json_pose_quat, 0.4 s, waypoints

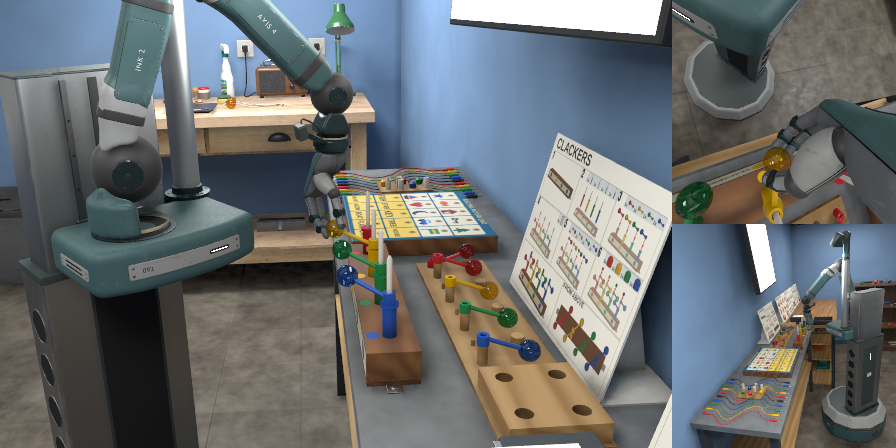R 231 302 145, 58 -10 -81, -80 7 -59, 26, tips 15 25 124, 24 66 126, 6 65 125. Base. Camera 1101 -461 541, -71 63 -32, 67 74 -2
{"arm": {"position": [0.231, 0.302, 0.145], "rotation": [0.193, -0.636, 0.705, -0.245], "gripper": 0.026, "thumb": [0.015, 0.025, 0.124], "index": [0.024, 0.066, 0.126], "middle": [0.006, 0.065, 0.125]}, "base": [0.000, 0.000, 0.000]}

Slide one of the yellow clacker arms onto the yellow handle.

{"arm": {"position": [0.222, 0.315, 0.140], "rotation": [0.183, -0.557, 0.768, -0.259], "gripper": 0.011, "thumb": [0.019, 0.053, 0.115], "index": [0.022, 0.051, 0.121], "middle": [0.005, 0.054, 0.121]}}
